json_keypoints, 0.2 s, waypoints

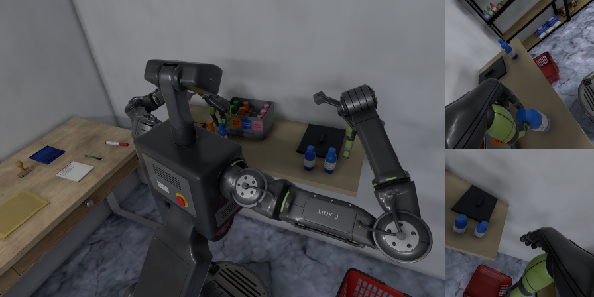R 363 -339 263, 1 0 -100, 100 0 1, 96, tips 15 -12 123, 21 106 124, 4 106 125, -13 107 122, -28 104 102. L 373 212 135, 0 0 -100, -29 96 0, 11, tips 15 -28 124, 15 -62 125, 6 -44 68, -9 -40 61, -21 -39 55. Base. Camera -358 -537 797, 55 58 -60, 66 -74 -10
{"right": {"points": [362.1, -339.6, 383.5, 305.2, -339.3, 263.0, 421.1, -339.0, 264.0], "thumb": [15.0, -12.0, 123.1], "index": [21.1, 105.6, 124.2], "middle": [4.0, 106.3, 125.3], "ring": [-12.5, 106.7, 121.6], "little": [-28.1, 104.4, 102.2]}, "left": {"points": [372.6, 212.1, 254.5, 368.5, 227.0, 134.5, 377.3, 197.6, 134.5], "thumb": [14.9, -27.5, 123.9], "index": [15.3, -62.4, 125.1], "middle": [6.5, -44.1, 68.5], "ring": [-9.5, -40.5, 60.8], "little": [-20.9, -39.4, 55.3]}, "base": [0.0, 0.0, 0.000]}

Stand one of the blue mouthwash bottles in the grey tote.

{"right": {"points": [362.0, -339.7, 383.5, 305.1, -339.4, 263.0, 421.0, -339.1, 264.0], "thumb": [14.9, -12.0, 123.1]}, "left": {"points": [393.5, 209.6, 308.0, 391.0, 219.4, 188.0, 396.7, 200.2, 188.0], "thumb": [16.2, -43.4, 119.4], "index": [17.6, -46.8, 120.0], "middle": [6.5, -44.1, 66.0], "ring": [-10.0, -41.0, 58.1], "little": [-20.8, -40.0, 53.5]}, "base": [-0.1, -0.1, 0.000]}
